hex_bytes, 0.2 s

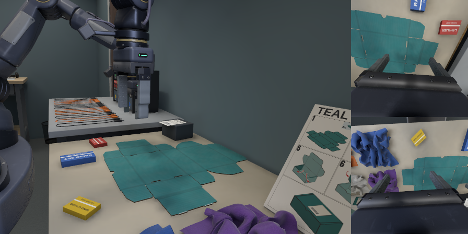R -91 91 475, 0 100 0, -52 0 85, 110. L -157 180 821, 0 100 0, -52 0 85, 110. Base. Camera 350, 1 23 97, 100 -4 0

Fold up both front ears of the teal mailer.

8047EE8028008008000008037F07FC8008008000009637BF763
